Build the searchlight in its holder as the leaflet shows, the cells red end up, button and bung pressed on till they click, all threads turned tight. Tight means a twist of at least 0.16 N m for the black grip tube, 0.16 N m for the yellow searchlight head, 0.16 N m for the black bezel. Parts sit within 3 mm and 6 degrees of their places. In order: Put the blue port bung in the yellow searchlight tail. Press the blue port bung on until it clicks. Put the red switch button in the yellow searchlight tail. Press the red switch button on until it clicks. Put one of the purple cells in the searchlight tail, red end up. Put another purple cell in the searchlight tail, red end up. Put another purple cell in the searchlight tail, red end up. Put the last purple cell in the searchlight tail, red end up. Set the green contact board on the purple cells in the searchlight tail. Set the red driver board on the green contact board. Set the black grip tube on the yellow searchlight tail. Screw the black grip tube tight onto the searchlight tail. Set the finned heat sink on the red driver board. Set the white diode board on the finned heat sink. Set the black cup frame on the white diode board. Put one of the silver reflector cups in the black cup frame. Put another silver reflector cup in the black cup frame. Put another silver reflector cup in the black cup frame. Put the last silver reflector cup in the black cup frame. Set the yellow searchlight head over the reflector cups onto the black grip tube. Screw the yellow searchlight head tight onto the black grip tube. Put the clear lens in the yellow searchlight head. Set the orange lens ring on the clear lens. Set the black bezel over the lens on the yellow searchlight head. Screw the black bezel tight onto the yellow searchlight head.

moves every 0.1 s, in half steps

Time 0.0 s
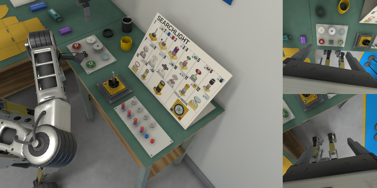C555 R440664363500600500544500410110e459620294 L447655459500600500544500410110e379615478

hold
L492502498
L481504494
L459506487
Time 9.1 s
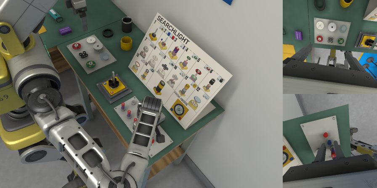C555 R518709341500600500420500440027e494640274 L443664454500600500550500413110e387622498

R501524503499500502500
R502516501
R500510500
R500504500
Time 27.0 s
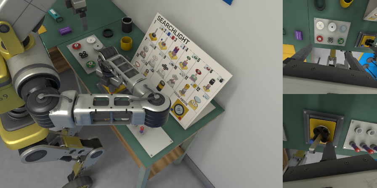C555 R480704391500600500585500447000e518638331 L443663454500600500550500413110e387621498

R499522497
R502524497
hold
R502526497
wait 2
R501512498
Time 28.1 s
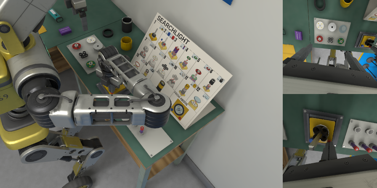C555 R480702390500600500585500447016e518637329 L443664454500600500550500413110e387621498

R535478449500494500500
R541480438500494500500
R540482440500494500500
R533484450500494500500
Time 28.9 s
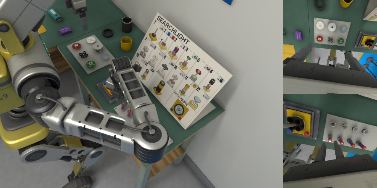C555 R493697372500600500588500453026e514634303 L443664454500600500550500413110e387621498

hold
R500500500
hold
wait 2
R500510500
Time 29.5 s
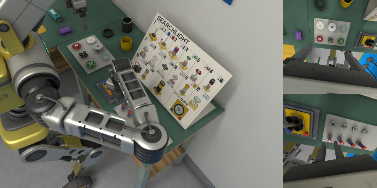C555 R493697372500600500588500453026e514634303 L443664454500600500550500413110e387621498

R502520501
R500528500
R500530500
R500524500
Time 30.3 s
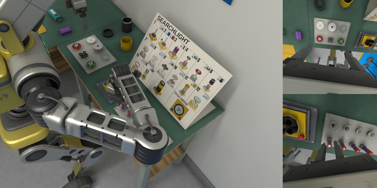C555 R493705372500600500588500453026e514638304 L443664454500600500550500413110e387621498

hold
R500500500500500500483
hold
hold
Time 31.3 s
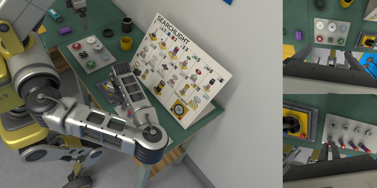C555 R493701372500600500588500453013e514637304 L443664454500600500550500413110e387621498

R487448527
R474456552500496500500e516470566
R465470572500494500500
R463478575500494500500
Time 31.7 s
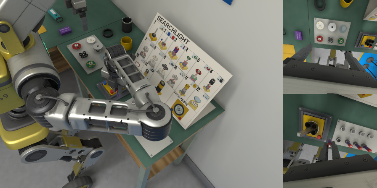C555 R486693385500600500590499456013e517631317 L443664454500600500550500413110e387621498

R467480568502494501500
R473484556502496501500
R478490543500496500500
R487500527
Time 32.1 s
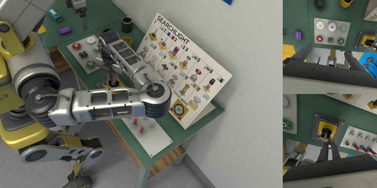C555 R481690396500600500591500460013e518629333 L443664454500600500550500413110e387621498

R495506513
R498506503
hold
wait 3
R500502500
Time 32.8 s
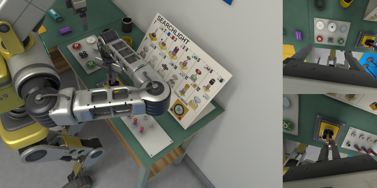C555 R481691397500600500591500459013e518630335 L443664454500600500550500413110e387621498

R500506500
R500508500
R500508500
R500508500
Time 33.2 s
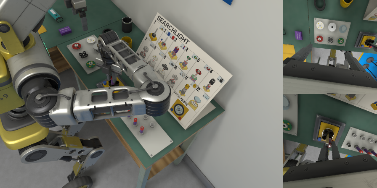C555 R481692397500600500591500459013e518631335 L443664454500600500550500413110e387621498

R500508500
R500508500
R500508500
hold
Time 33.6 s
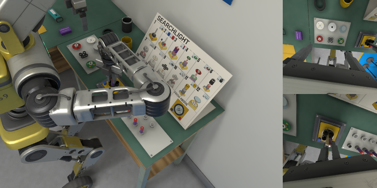C555 R481694397500600500591500459013e518632336 L443664454500600500550500413110e387621498

R500502500
hold
hold
hold
R500510500
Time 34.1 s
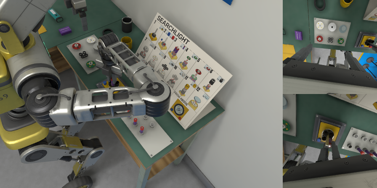C555 R481695397500600500591500459013e518632336 L443664454500600500550500413110e387621498

R500522500
R500522500
R500518500
R500510500
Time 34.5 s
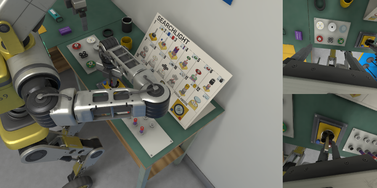C555 R481699397500600500591500459013e518634336 L443664454500600500550500413110e387621498

R500504500502500501510
R500502500502500501507
R500500500500500500500
R500500500
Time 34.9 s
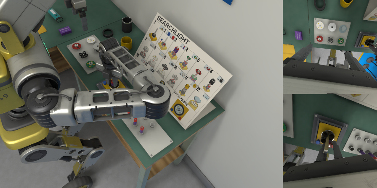C555 R481699397500600500591500459020e518635336 L443664454500600500550500413110e387621498

R500498500
R500488500
R498478495
R490474474e500478479
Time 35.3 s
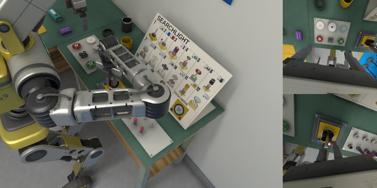C555 R480696396500600500591500459020e518634335 L443664454500600500550500413110e387621498

R482480451500500500506
R488492427
R505502413
R536504419
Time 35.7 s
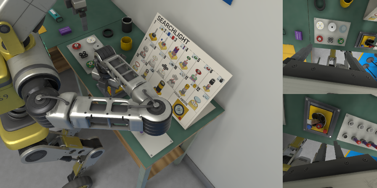C555 R480695380500600501591500459026e518632321 L443664454500600500550500413110e387622498

R564504435
R575504448
R572506453e472500423
R560504462
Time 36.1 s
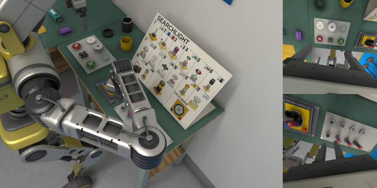C555 R495696368500600500591501459026e512633300 L443663454500600500550500413110e387621498

R546504471
R528508483
R514510492
hold
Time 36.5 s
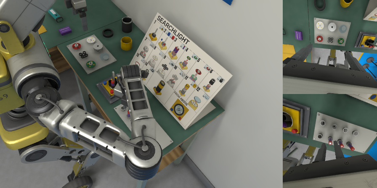C555 R500697365500600500591500459026e509634293 L443664454500600500550500413110e387621498

R500502500
hold
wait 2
R500510500
R499520502
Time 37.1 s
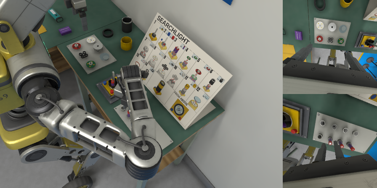C555 R500698365500600500591500459026e509634294 L443664454500600500550500413110e387621498

R501528503
R502530501
R500524500
R500514500
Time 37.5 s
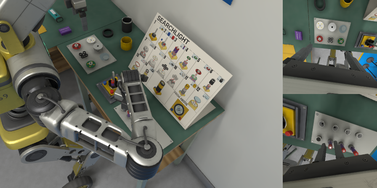C555 R500704365500600500591500459026e510637294 L443664454500600500550500413110e387621498

R500508500
hold
hold
R500500500500500500483
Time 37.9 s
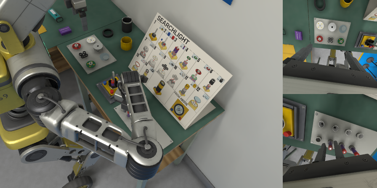C555 R500705365500600500591500459026e510637295 L443664454500600500550500413110e387621498

hold
hold
hold
hold
hold
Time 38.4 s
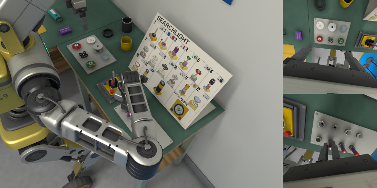C555 R500705365500600500591500459013e510637295 L443664454500600500550500413110e387621498

R500486500
R500470504
R495456525
R489452553
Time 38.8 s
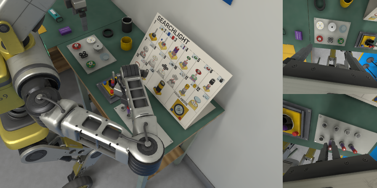C555 R500698369500600500591500459013e511635296 L443664454500600500550500413110e387621498

R483462580
R479476600e532478616
R476482608
R476484605
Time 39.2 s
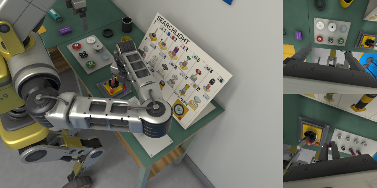C555 R496693388500600499591500459013e517631319 L443664454500600500550500413110e387621498

R472484599
R467486589
R456488558
R450494525
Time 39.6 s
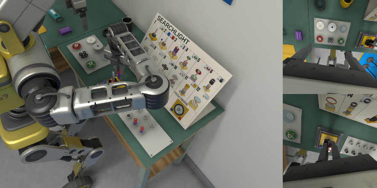C555 R487690406500600500591500459013e517629340 L443664454500600500550500413110e387621498

R463502505
R480510498
hold
R498504499
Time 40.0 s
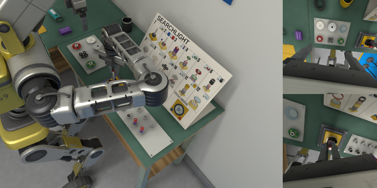C555 R483691406500600500591500459013e516630343 L443664454500600500550500413110e387621498

hold
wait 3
R500504500
R500508500
R498510499
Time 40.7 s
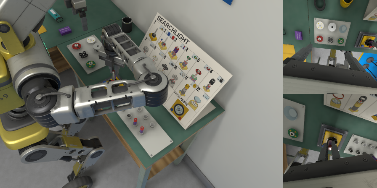C555 R483692406500600500591500459013e517630343 L443664454500600500550500413110e387621498

R498508499
R500508500
R500508500
R500508500
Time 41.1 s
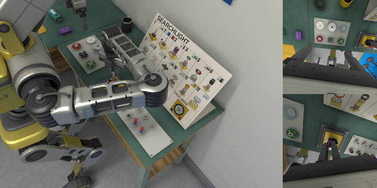C555 R482694406500600500591500459013e517631343 L443664454500600500550500413110e387621498

hold
hold
hold
R500512500
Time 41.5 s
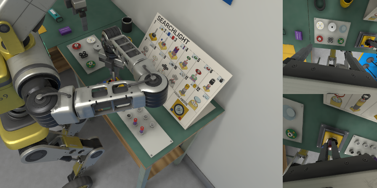C555 R482694406500600500591500459013e517632343 L443664454500600500550500413110e387621498

R500522500
R500522500
R500518500e499502502
R500510500
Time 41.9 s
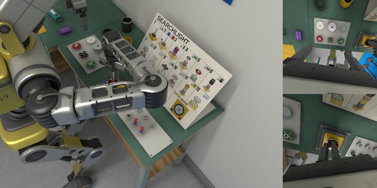C555 R482699406500600500591500459013e517634343 L443664454500600500550500413110e387622498

R500504500500500500510
R500500500500500500507
R500498500
R500486500
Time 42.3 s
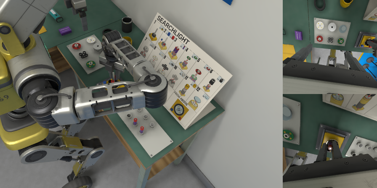C555 R482699406500600500591500459020e517633344 L443664454500600500550500413110e387622498

R504472500
R521460503500508500500
R540458502500518500506
R552478476500528500500
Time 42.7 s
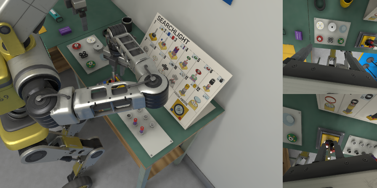C555 R488691406500600500587500451026e517630341 L443664454500600500550500413110e387622498

R552500444500534500500
R543510423500536500500
R533510416500538500500
R528510413498538499500e493502405
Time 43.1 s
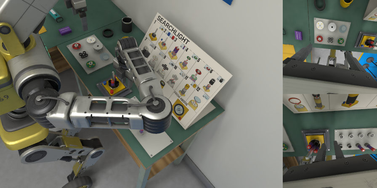C555 R497693389500600501570500429026e518631322 L443664454500600500550500413110e387622498

R527510410498538499500e486502403
R527510410500538500500e476502400
R526510412499538502500
R526506416500536500500
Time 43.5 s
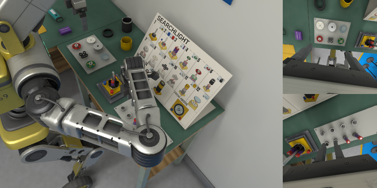C555 R503694370500600501547501412026e512632301 L443664454500600500550500413110e387621498

R523506421498534499500
R519506433498528499500
R515506449500520500500
R510510469499512502500
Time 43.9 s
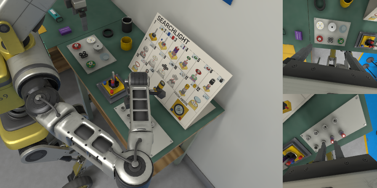C555 R507696356500600501529501404026e504634285 L443664454500600500550500413110e387621498

R506512485497506501500
R503508495
hold
hold
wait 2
